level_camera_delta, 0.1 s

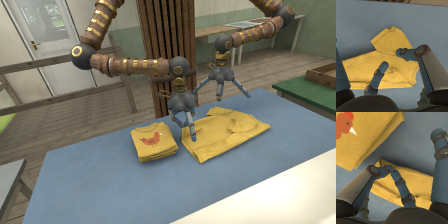R 20 503 670, 0 100 0, 95 0 31, 0, tips 0 -9 180, 116 0 177, 0 9 179, -116 0 177. L 241 476 858, 0 100 0, 37 0 93, 32, tips 0 26 179, 146 0 157, 0 -26 179, -146 0 158. Base. Camera 586, -6 54 84, 99 11 0

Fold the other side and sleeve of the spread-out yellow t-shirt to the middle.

R500500500500500500501t500524484i501500500m500469478r500500500 L492510508500509500501t500501500i500500500m500500500r500500500 B500500500
